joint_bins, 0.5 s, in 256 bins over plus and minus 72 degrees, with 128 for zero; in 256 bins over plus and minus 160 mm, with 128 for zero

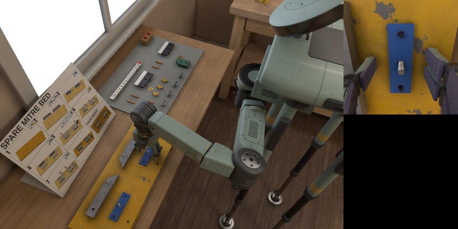R joints -105 99 82 116 79 94 78, 527 314 39, 0 1 -100, -100 -1 0, 66. Torso joints 596. Base. Camera 221 795 1007, 24 -57 -79, -92 -40 1

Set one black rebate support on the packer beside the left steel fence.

136 135 120 127 119 132 119 141 128 128 128 128
